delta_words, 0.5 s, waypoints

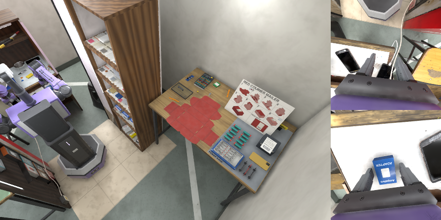R -1243 1421 1302, 1 100 0, -61 1 -79, 73. L -1374 1314 986, 0 100 0, -71 0 -70, 57. Base. Camera 1442, 0 82 58, 100 0 0

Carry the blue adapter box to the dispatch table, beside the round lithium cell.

R down 2 tipaway 0 close 9 L right 0
